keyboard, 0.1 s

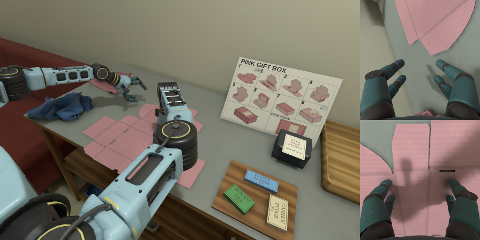R -25 594 619, 0 100 -1, -49 -1 -87, 112, tips 18 -64 131, 19 64 131, -19 64 131, -19 -64 131. L -181 544 879, 64 66 38, -57 75 -34, 60, tips 19 38 131, 19 -38 131, -19 -38 131, -19 38 131. Base. Camera 614, 3 63 78, 100 -5 0

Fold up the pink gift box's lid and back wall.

R> f2 x1
